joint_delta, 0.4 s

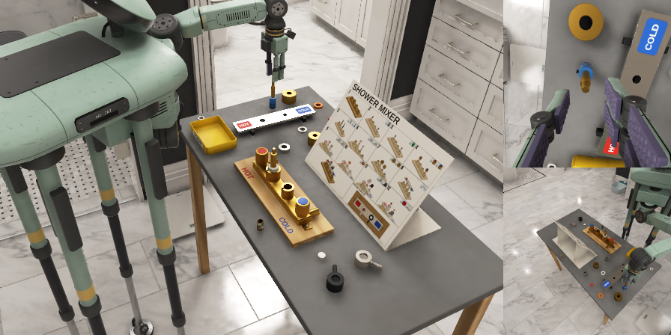R joints -52 109 85 85 71 97 -25, 773 70 145, 0 0 -100, -17 -99 0, 37. Torso joints 618. Base. Camera -396 -980 1022, 55 54 -64, 70 -71 0

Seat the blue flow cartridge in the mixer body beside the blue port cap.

R497533535498465469122500
